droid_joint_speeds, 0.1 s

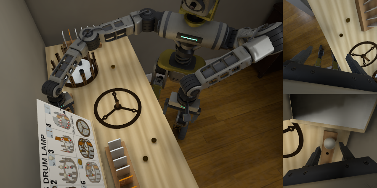R joints 84 51 -97 47 -85 79 117, 534 -479 104, 0 0 -100, 85 -52 0, 60. L joints 133 8 -135 93 -42 61 -126, 441 49 246, 0 0 -100, 0 -100 0, 110. Torso joints 458. Base. Camera 886 0 969, -56 -15 -81, -31 95 4

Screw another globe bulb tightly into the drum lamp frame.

[-0.23, -0.11, 0.01, -0.21, 0.04, -0.21, -0.10, 0.45, 0.01, 0.00, 0.00, 0.01, 0.00, 0.00, 0.01, 0.00, 0.000, 0.000, 0.000, 0.00]
